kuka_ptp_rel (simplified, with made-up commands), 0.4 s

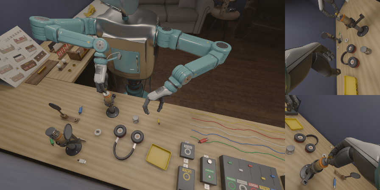R joints 121 19 -100 123 66 -83 105, 439 -12 250, 7 3 -100, 100 6 7, 6, tips 15 37 124, 20 58 125, 5 57 125. L joints 103 80 -92 123 90 -41 -25, 487 268 231, 39 2 -92, -44 88 -17, 42, tips 15 -18 125, 21 -75 126, 4 -76 125. Torso joints 284. Base. Camera 834 302 823, -58 -15 -80, -26 97 0

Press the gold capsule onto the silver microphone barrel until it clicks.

R: PTP_REL {A1 -0.42, A2 -0.07, A3 -0.34, A4 0.16, A5 -0.62, A6 0.05, A7 0.35}
R: GRIP(0.0)
